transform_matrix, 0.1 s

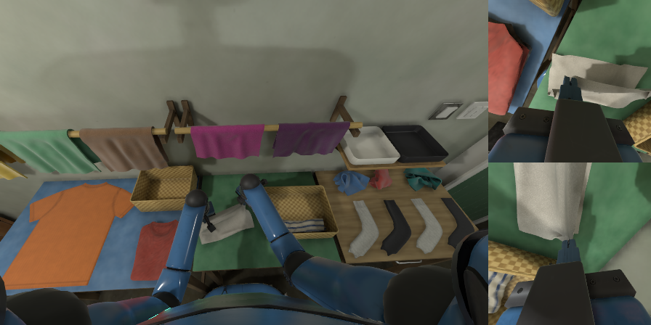R 518 -29 862, 16 8 -98, 75 64 17, 2. L 440 153 860, 8 3 -100, 34 -94 0, 2. Base. Head -3 52. Camera 105 -4 1684, 62 -3 -78, -5 -100 0
right matrix: -0.645 0.747 0.161 0.518 0.763 0.642 0.076 -0.029 -0.047 0.172 -0.984 0.862; gripper: 0.002
left matrix: 0.936 0.343 0.079 0.440 0.342 -0.939 0.027 0.153 0.083 0.002 -0.997 0.860; gripper: 0.002
base: 0.000 0.000 0.000
head: -0.053 0.900

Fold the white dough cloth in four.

right matrix: -0.645 0.747 0.163 0.534 0.763 0.642 0.075 -0.023 -0.049 0.172 -0.984 0.848; gripper: 0.000
left matrix: 0.937 0.343 0.061 0.456 0.342 -0.939 0.028 0.159 0.067 -0.005 -0.998 0.846; gripper: 0.000
